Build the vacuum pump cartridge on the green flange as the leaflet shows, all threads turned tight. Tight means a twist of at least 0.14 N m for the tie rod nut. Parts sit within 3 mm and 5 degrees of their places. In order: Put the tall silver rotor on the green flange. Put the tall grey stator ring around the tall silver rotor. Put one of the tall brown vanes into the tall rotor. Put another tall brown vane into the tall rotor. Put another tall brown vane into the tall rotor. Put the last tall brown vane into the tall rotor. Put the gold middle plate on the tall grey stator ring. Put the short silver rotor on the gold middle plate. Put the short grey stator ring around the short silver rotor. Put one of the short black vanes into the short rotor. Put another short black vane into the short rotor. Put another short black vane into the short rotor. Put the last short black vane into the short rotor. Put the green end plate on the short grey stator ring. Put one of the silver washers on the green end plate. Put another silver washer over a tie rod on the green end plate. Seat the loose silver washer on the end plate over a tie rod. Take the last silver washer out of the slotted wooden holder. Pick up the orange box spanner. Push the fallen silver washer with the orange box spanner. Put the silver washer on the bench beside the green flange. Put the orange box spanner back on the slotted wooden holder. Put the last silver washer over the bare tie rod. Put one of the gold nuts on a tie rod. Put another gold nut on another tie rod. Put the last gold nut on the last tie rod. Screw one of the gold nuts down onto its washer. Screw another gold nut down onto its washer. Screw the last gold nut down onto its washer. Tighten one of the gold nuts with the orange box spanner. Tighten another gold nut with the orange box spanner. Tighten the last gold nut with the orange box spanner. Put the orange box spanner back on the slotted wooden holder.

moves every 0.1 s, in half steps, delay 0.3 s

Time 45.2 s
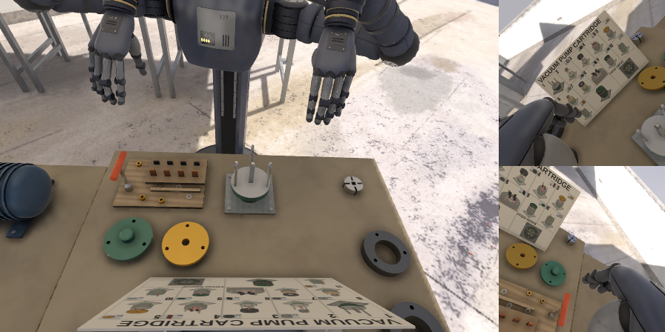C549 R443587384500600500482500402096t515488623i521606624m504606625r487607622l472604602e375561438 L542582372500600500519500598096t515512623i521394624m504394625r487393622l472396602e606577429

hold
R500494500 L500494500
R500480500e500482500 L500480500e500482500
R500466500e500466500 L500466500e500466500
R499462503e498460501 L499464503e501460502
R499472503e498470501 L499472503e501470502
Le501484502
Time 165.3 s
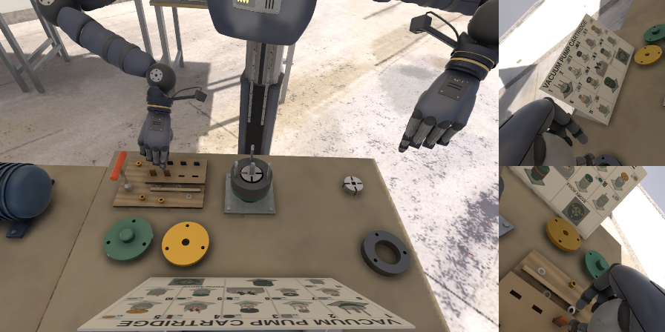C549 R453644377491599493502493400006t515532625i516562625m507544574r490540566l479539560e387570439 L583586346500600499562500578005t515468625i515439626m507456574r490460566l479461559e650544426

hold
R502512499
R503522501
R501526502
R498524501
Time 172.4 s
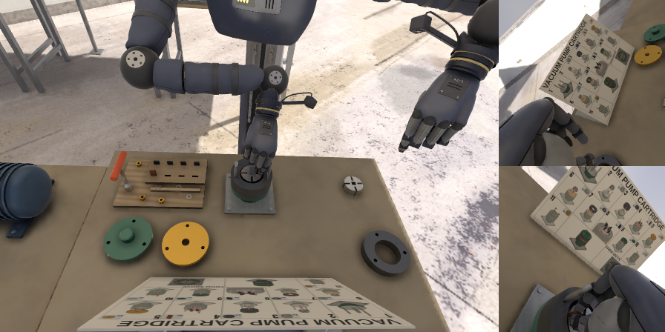C549 R519635368488599490494489401000t515539625i516555626m507544566r490541559l479541553e445586400 L583586346500600499562500578005t515468625i515439626m507456574r490460566l479461559e650544425

Rt501504499i501495498
Rt500501499i500498499r500500499l500501499
Rt500499500i500501500
Rt500497500i500502500
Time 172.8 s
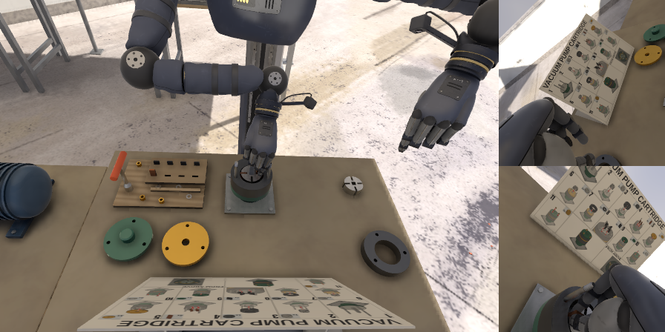C549 R519635368488599490493490401000t515539625i516555626m507544567r490541560l478540554e445586400 L583586346500600499562500578005t515468625i515439626m507456574r490460566l479461559e650544425

Rt500496500i500503500
Rt500494500i499504500
Rt500492500i499505499m500500502r500500502l500500502
Rt500492501m500501503r500500504
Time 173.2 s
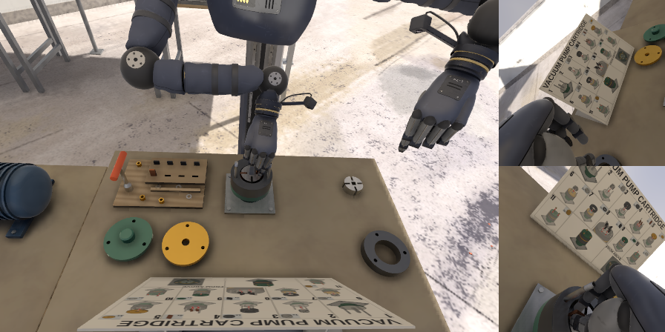C549 R519635368488599490494490401000t515539624i516558626m507544567r490541559l478541553e445586400 L583586346500600499562500578005t515468625i515439626m507456574r490460566l479461559e650544426

Rt501493501i500501500m500501504l501498503
Rt501493501m500500502r500501503l501498503
R501498502m499500502r500500502l500500502
R501482502t501493502m499500502r500500502l500500502
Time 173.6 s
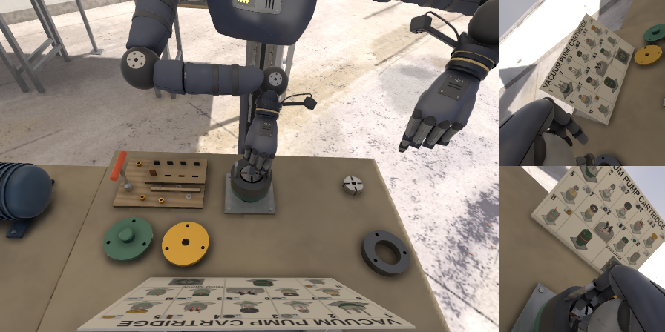C549 R519635368488599490494490401004t514534624i516562625m507544570r490541562l478541556e445586400 L583586346500600499562500578005t515468625i515439626m507456574r490460566l479461559e650544426

R501462502l500500502e499482488
R500442500t500500501m500500502r500499501e499474484
R496430501t500504500r500499501e498472482
R473430504501500502500t500504499m500499501
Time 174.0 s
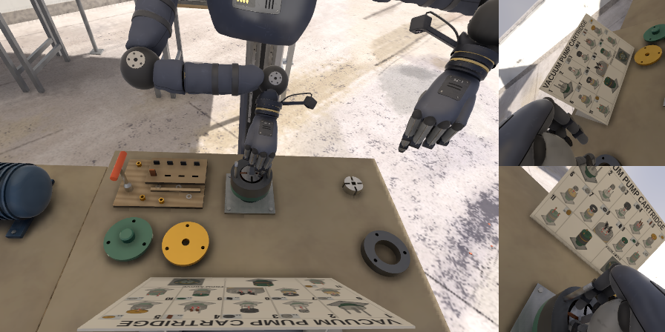C549 R519631368488599490494490401010t515528625i516562626m506544573r490541565l478540559e445585398 L583586346500600499562500578005t515468625i515439626m507456574r490460566l479461559e650544426

R447440504501498504500t500503499
R421474508501498509500
R402510513501498509500e415486524
R396528515503498508500e405488535
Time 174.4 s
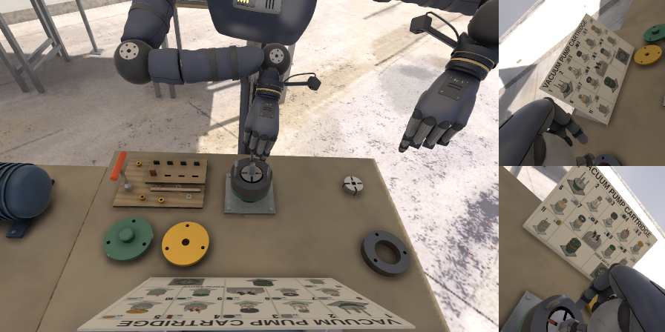C549 R515618369487599491494490401006t515531625i516562626m506544574r490540566l478540559e440579396 L584586346500600500562500578005t515468625i515439626m507456574r490460566l479461559e650544426

R397530512504498509500e407486541
R398530514502498511500e412484548
R400530512501498509500e415482553
R400532512501498509500e418480558
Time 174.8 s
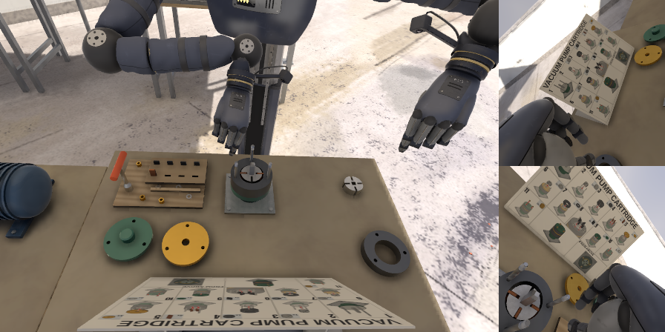C549 R494620371481598492497491400005t515532624i516561626m506543574r490540566l478540559e420576403 L583586346500600499562501578005t515468625i515439626m507456574r490460566l479461559e650544426

R398530514502498511500e423476562
R398530514502498511500e430474567
R400530512501498509500e435472571
R407530512501498509500e444474567
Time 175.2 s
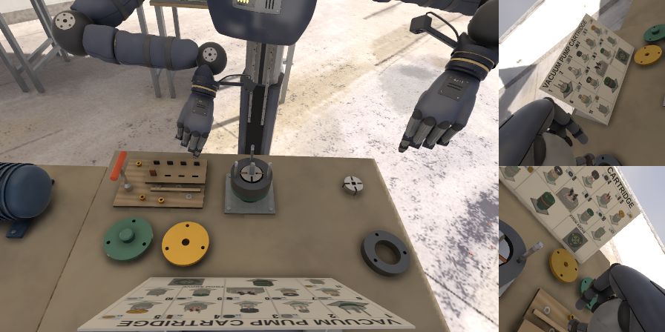C549 R471627374474596492499492400005t515532624i516561626m506543574r490540566l478540559e402571416 L583586346500600499562500578005t515468625i515439626m507456574r490460566l479461559e650544426

R417530510500498507500e456478559
R442538508501498504500
R469546504
R488544501501500502500
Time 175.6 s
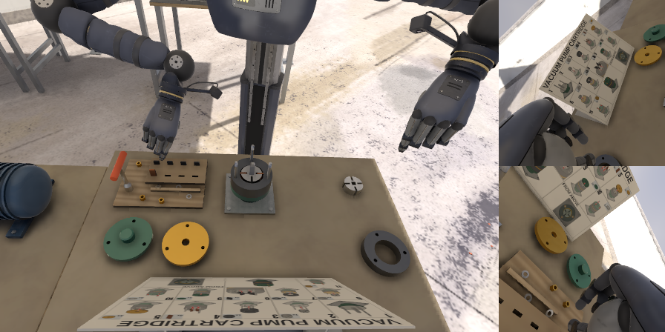C549 R450634377468594493501493400005t515532624i516561626m506543574r490540566l478540559e389566430 L583586346500600499562500578005t515468625i515439626m507456574r490460566l479461559e650544426

R497532499
R503516501
R503504501
hold
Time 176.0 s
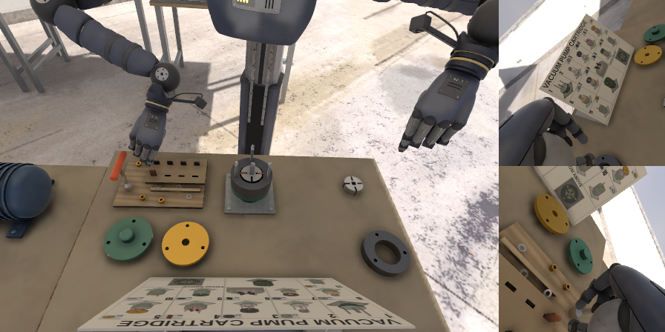C549 R443643377466594493502494400005t515532624i516561626m506543574r490540566l478540559e389568433 L583586346500600499562500578005t515468625i515439626m507456574r490460566l479461559e650544426

hold
hold
R500512500
R501524502
R501526502
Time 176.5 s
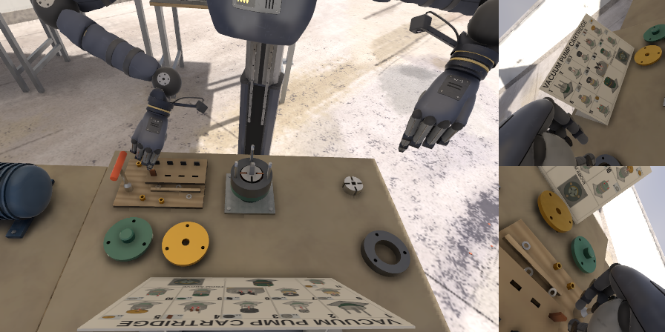C549 R443644377466594493502493400005t515532624i516561626m506543574r490540566l478540559e389569433 L583586346500600499562500578005t515468625i515439626m507456574r490460566l479461559e650544426

R501522502
R500520500e504504495
R500518500
hold
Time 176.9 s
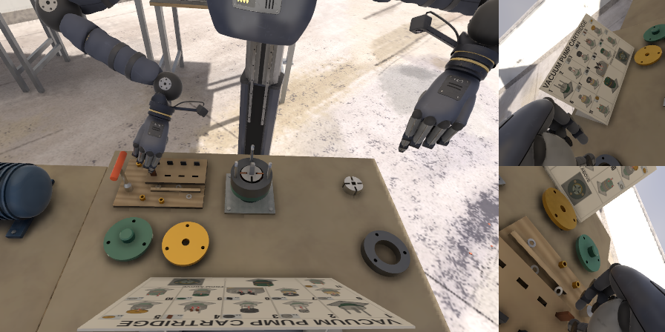C549 R444649377466594493502493400005t515532624i516561626m506543574r490540566l478540559e391571433 L583586346500600499562500578005t515468625i515439626m507456574r490460566l479461559e650544426

hold
R500500500
hold
hold
